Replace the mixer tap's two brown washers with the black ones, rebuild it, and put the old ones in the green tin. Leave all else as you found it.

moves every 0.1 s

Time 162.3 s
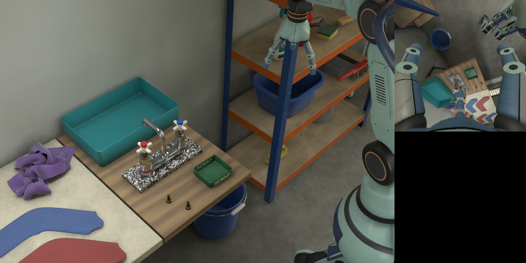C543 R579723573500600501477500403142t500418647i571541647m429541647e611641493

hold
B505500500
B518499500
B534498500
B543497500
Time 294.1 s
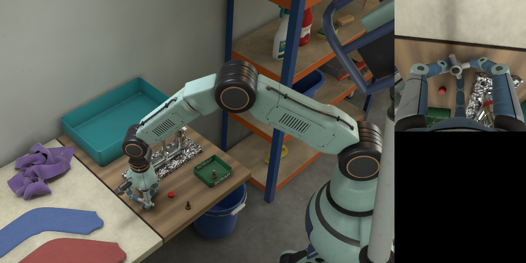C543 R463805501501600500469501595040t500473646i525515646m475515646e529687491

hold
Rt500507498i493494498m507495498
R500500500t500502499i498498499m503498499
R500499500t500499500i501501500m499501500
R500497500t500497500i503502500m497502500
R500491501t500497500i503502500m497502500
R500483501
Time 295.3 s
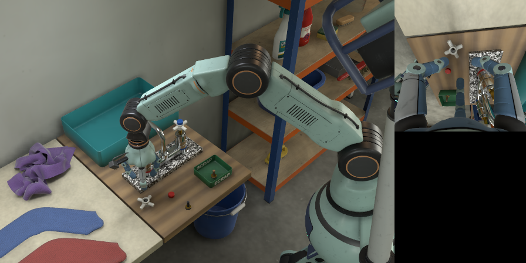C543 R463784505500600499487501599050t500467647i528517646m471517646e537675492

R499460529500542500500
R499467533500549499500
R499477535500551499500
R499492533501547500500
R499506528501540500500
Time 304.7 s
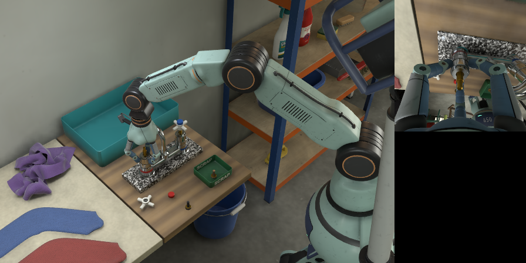C543 R463785529500600500593501536034t500476647i522513647m478512647e535681503

Rt500506500i495497500m501500500
Rt500502499i499499499m502499499
Rt500509495i489493494m512493494
Rt500515492i482489489m521488489
R500500500500498500500t500516493i481489490m521488489
R500499500500485500500
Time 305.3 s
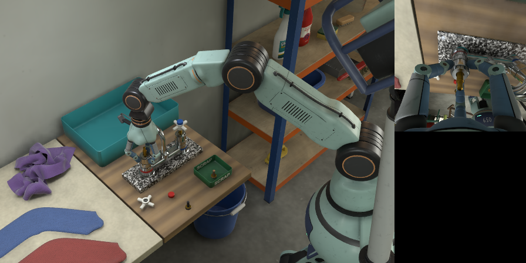C543 R463785529500600499593500537029t500478646i519512646m480512646e535681503

R500499500500470500500m519488490
R500499500500456500500
R501499500500447500500
R501499500500441500500t500517493i482488490m521488489
R501499500499440500500t500519491i479486488m523486487
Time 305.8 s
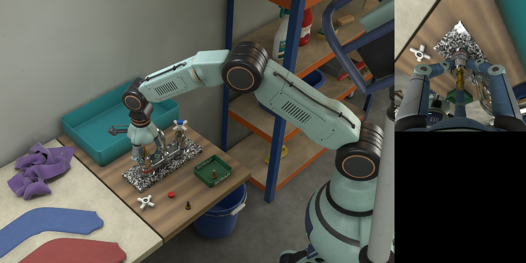C543 R463785529500600500536500593029t500478646i519512646m480511646e535681503

R501499500499441500500t500521490i476485486m525485485
R501499500500441500500t500522489i475485485m526484484
R501499500500441501500m525484484
R501499500500441500500
R501499500500440500500
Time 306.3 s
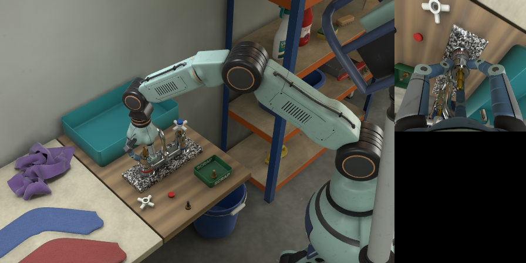C543 R463785529500600500442500581029t500478646i520512646m481512646e535681503

R501499500499441500500
R501499500499441500500
R501499500500441500500
R501499500500441500500
R501499500500440500500
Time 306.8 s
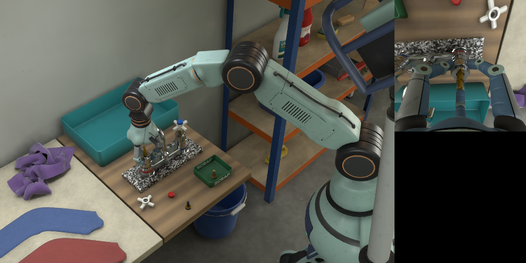C543 R463785529500600500404500473029t500478646i519512646m481512646e535681502

R501499501500441500500
R501499500500441500500i476483485m525482484
R501499500500441500500
R501499501500441500500
R500499501500441500500
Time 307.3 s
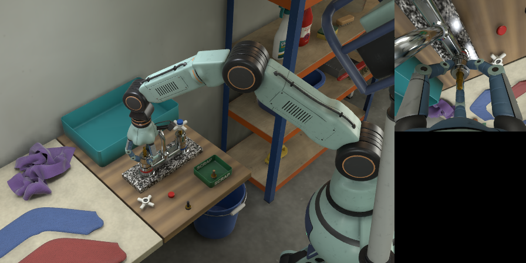C543 R463785529499600501480501402029t500478646i519512646m480511646e535680502

R500499501500442500500
R500499501500450500500
R500499501500461500500
R500499500500478500500
hold
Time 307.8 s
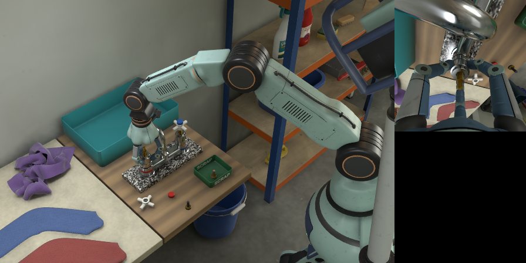C543 R463785529499600500555501417029t500478646i519512646m480511646e535680503

Rt500519491i480485488m523485486
Rt500515493i484487491m518487490
Rt500517492i483487490m519486489
Rt500519491i480485488m522485487
Rt500510496i489492495m512492494
R500499501500501500500t500501500i499500500m501500500
R500499501500504500500t500498500i502501500m498501500
R500500500500507500500t500496500i503502500m497502500
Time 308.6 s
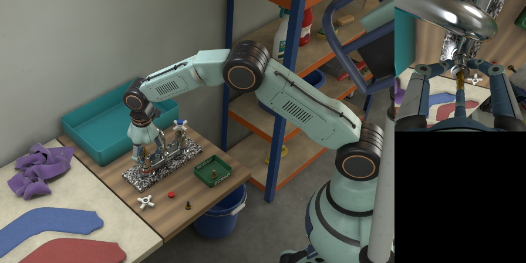C543 R463785529499600500554501416033t500476647i521513647m479513647e535680503

R500500500500516500500t500494499i505502499m495502499
R500500500500528499500t500495500
R500500500500539499500i503501500m497501500
R500501500500550500500m499500500
R501500500500556500500
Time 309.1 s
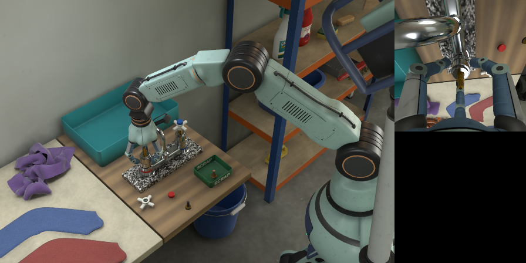C543 R463785529500600500497500400043t500470647i525515646m474515646e535680503

R501500500500557500500
R500500500500558500500
R500500500500557499500
R500500500500557499500
R500500500501558500500
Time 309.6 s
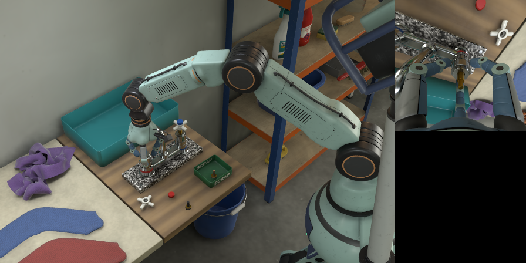C543 R463785529501600500411501454043t500470647i526515646m474515646e535681503

R500500500501558500500
R500500500500557500500
R500500500500558500500
R500500500500557500500
R500500500500557500500
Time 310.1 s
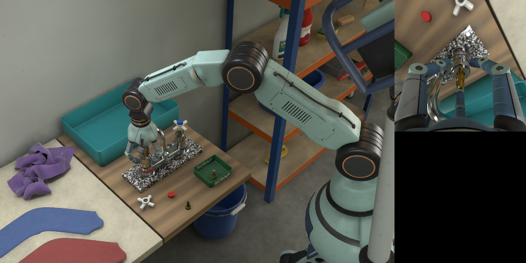C543 R463785529501600500418501557043t500470647i526515646m474515646e535681503

R500500500500558500500
R500500500500558500500
R500500500501558500500
R500500500501557500500
R499500500500557500500
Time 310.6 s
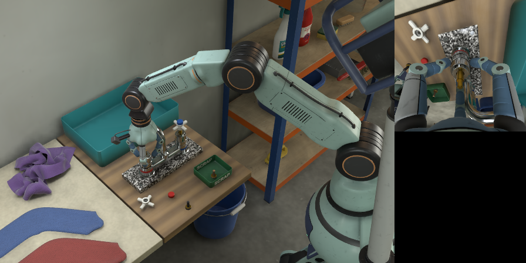C543 R463785529500600500510500599043t500470647i526515646m474515646e535681503

R500500500500558500500
R500500500500557500500
R500499500500553500500
R500500500500544500500
R500500500501529500500
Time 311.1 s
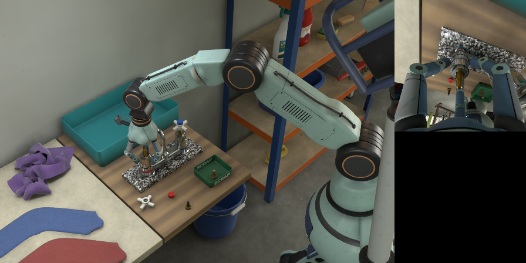C543 R463785529499600499589501546043t500470647i526515646m474515646e535681503

R500500500500513500500
R500500499500503500500
hold
hold
Rt500505500i497498500m504498500
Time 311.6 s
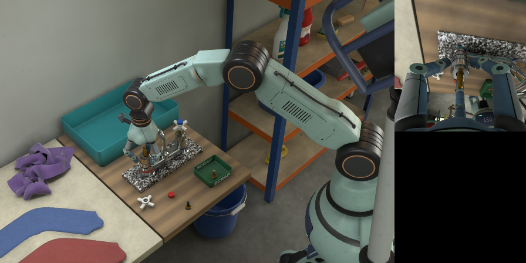C543 R463785529499600500594501535043t500470647i526515646m474515646e535680503

hold
Rt500505500i496498500m504498500
Rt500505500i496498500m504498500
Rt500501500m504498500
Ri496498500m500501500
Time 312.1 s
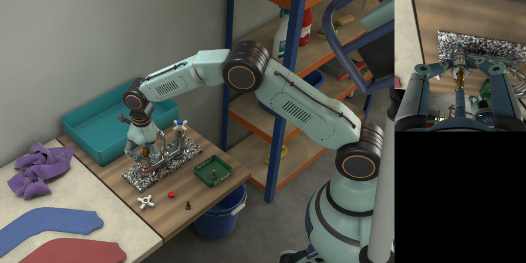C543 R463785529499600500593501536033t500475647i521512647m478513647e535680503

Rt500505498i496497498m505497498
Rt500514494i486492493m515491492
Rt500518492i482489490m520488489
Rt500516493m519489490
R501500501500492500500
R501499501500478500500m518490491
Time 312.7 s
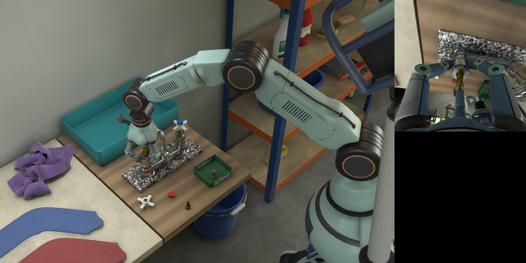C543 R463785529499600500590501544029t500477646i519511646m480511646e535680503

R500499500500463500500t500517493i482489490m520490490
R500499500500450500500t500519491i480487488m522489488
R501499500500443500500t500517493i481488490m521490490
R501499500500441500500t500516493i482488490m520490490
R500499500500441500500t500518492i479487488m522489488
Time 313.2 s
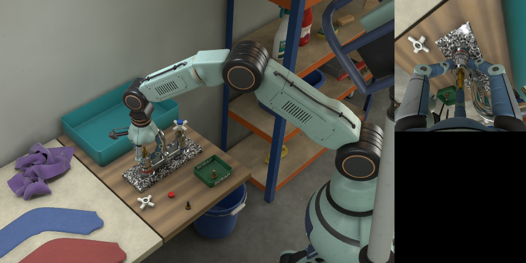C543 R463785529500600500516500599029t500478646i520512646m480511646e535680503

R500500500500440500500t500520490i477486486m524487486
R500499500500440500500t500521490i476485485m525486485
R500499500500441500500
R500499500500441500500
R500499500500441500500
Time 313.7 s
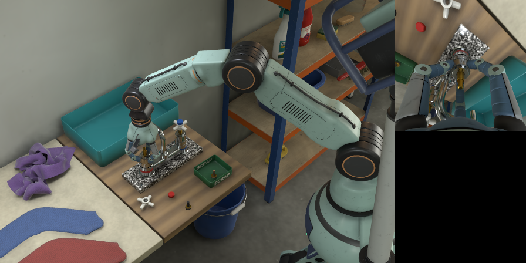C543 R463785529500600500425500567029t500478646i519512646m480511646e535681503

R500499500500440499500
R500499500500440499500
R500499500499440500500
R501499500499441500500
R501499500500441500500
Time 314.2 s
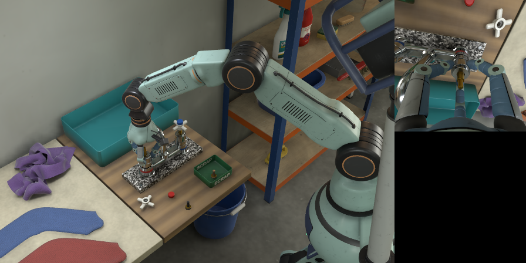C543 R463785529500600500412500453029t500479646i519512646m480511646e535681503

R500499499500441500500i476483485m526487485
R501499499500441500500
R501499500500440500500
R501500500500441500500
R501499500499441500500
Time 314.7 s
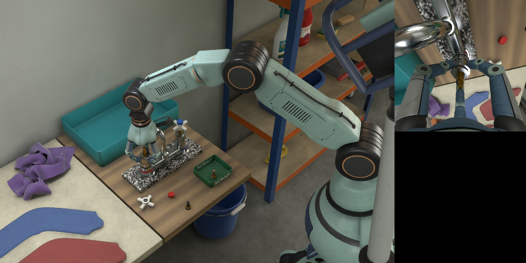C543 R463785529499600501491501400029t500478646i519512646m480511646e535680502

R501499500500446500500
R501500500500455500500
R501499500500469500500
R501499500500486500500
hold
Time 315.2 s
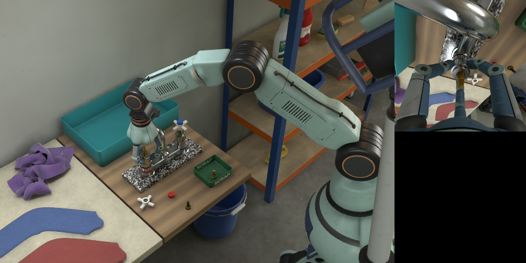C543 R463785529499600500556501417029t500478646i519512646m480511646e535680502

hold
Rt500516493i481487489m520490490
R502500500500502500500t500505498i493495497m507497497
R502500500500506500500t500499500i501500500m499500500
R501500500500511499500t500497500i503502500m498502500
R501500500500523499500t500496500i504503500m497502500
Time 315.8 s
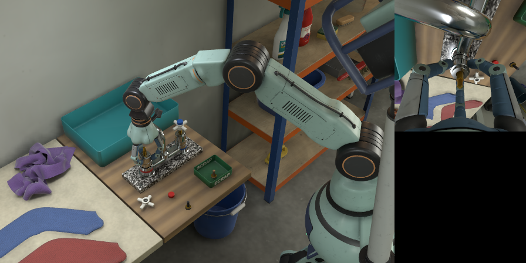C543 R463785529500600500546501411035t500474647i522513646m478513646e535680502

R501500500500535500500
R500500500500546500500
R500500500500554500500t500499500m499501500
R500500500500557500500t500499500i501500500m499501500
R500500500500557500500t500499500m499501500
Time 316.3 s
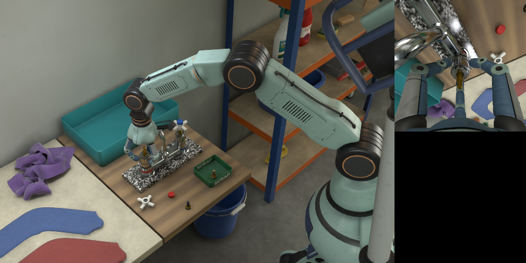C543 R463785529500600500456500410040t500472647i524514646m475514646e536680502

R500500500500558500500t500499500
R500500500500557499500t500499500i501500500
R500500500500558499500
R500501500500558500500
R500500500501557500500
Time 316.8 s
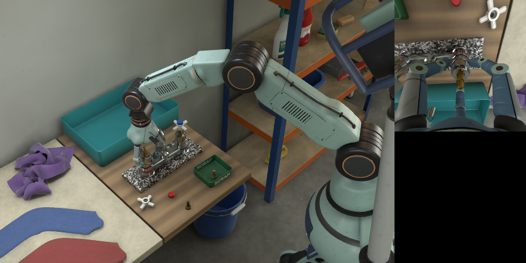C543 R463785529500600500400500495042t500471647i525514646m475514646e535680502

R500500500500557500500
R499500500500558500500
R500500501500558500500
R500500500500558500500
R500499500500558500500
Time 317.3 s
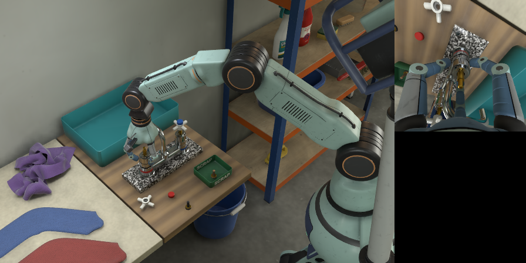C543 R463785529500600500449501586042t500471647i525514646m475514646e535681503

R500500500500557500500
R500500500501557500500
R500500500501558500500
R500500500500558500500
R500500500500557500500
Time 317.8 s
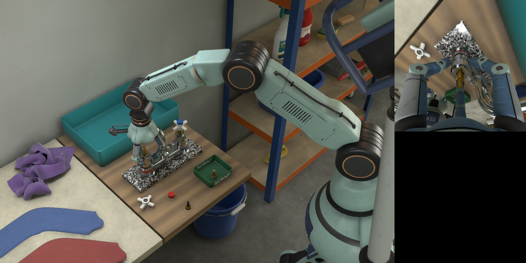C543 R463785529500600500551501586042t500471647i525514646m475514646e535680503

R500500500500555500500
R500500500500548500500
R500500500500538500500
R500500500500522500500
hold
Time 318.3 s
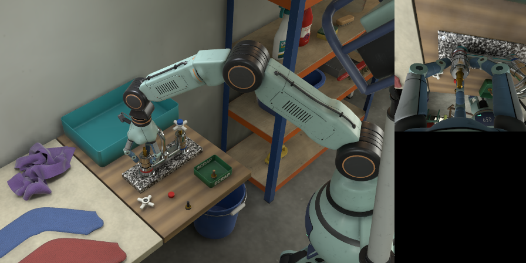C543 R463785529499600500594501535042t500471647i525514646m475514646e535680503

hold
Rt500505500i496498500m504498500
hold
Rt500505500
Rt500500499i497498501m504498501
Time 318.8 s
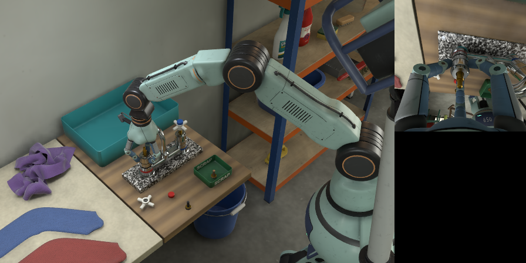C543 R463785529499600500593501536034t500474647i522512646m479512647e535680503

Rt500500499i497498500m504498500
Ri496498500m501499500
Rt500505499i495497498m505497498
Rt500513495i485492492m516491492
Rt500516494i481490490m520489489
hold
R500500500500498500500
R500500500500485500500
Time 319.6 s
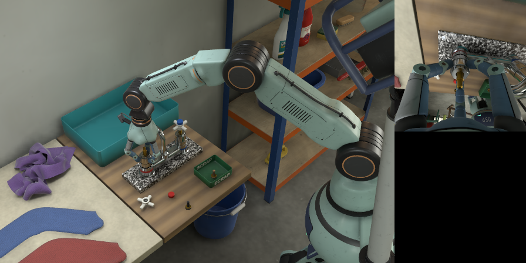C543 R463785529499600500592501539030t500476646i519511646m480511646e535680503

R501499500500470500500
R501499500500456500500
R500500500500446500500
R501499500500442500500t500516493i480488489m521489488
R501499500500442500500t500518492i478486487m524487486
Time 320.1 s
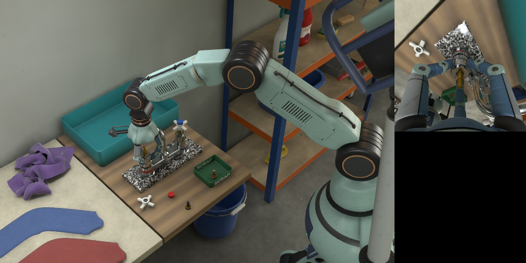C543 R463785529500600500526500597029t500476646i519511646m481511646e535680503

R501500500500441500500t500520490i475485484m526486484
R501499500500440500500
R501499500500440500500
R501499500500440499500
R501499500500440499500
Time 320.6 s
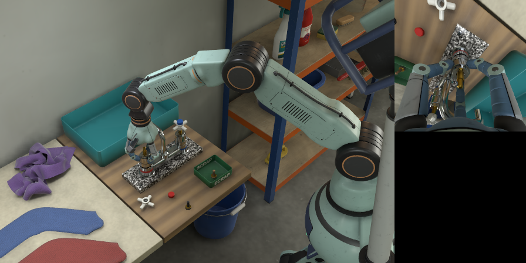C543 R463785529501600500425500566029t500477645i520511646m481511646e535681503

R501499500499441500500
R501499500499442500500
R501499500500440500500
R501499500500441500500
R501499500500441500500
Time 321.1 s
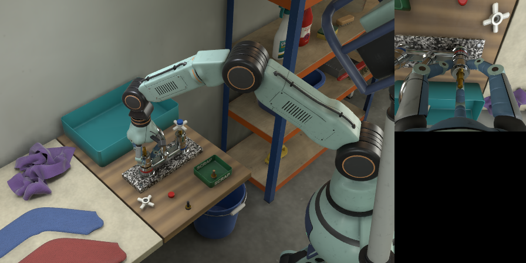C543 R463785529500600500407500463029t500477645i519511646m481511646e535680502

R501499500500441500500
R501499500500441500500
R501499500500441500500
R501499500500440500500
R501499500500441500500
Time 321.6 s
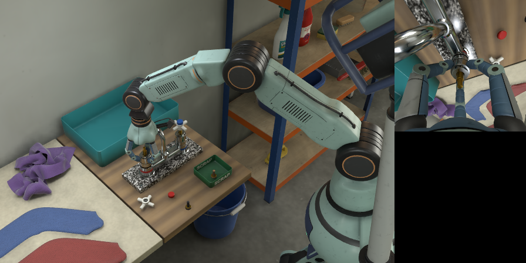C543 R463785529499600500491500400029t500477645i519511646m481511646e535680502

R501499500500442500500
R501499500500451500500
R501499500500461500500
R501497500500478500500
R501494500
